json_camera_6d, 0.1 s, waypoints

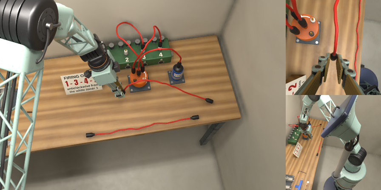R -107 -16 1400, 27 48 84, 11 85 -52, 19. Base. Camera 1438, 0 -37 -93
{"arm": {"position": [-0.107, -0.016, 1.400], "rotation": [0.957, -0.231, -0.177, 0.108, 0.847, -0.521], "gripper": 0.019}, "base": [0.000, 0.000, 0.000]}

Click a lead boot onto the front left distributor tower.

{"arm": {"position": [-0.062, -0.090, 1.410], "rotation": [0.846, -0.321, -0.427, 0.153, 0.911, -0.382], "gripper": 0.000}, "base": [0.000, 0.000, -0.001]}
